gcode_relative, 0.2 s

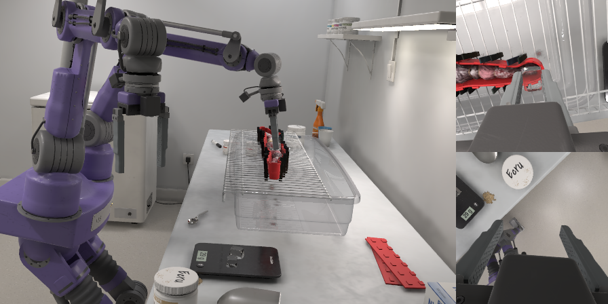R 232 -534 313, 0 0 -100, -74 -67 0, 80. L 533 6 252, 18 -2 -98, -11 -99 0, 26. Camera 412 -1460 561, -1 97 -23, 100 3 6

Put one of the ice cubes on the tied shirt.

T2 G91 G1 X0.6 Y46.2 Z-0.2 A0.0 B0.0 C0.0 S17.0
